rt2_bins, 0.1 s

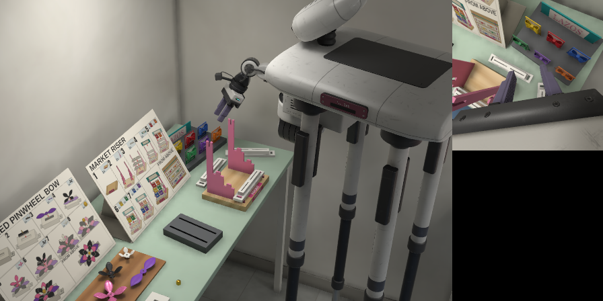R 680 -133 983, 31 44 -84, 81 -59 -1, 44. Base. Camera -627 1397 2113, 54 -65 -54, -77 -64 0

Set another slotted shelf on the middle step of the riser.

0 125 129 120 127 129 148 152 128 128 128
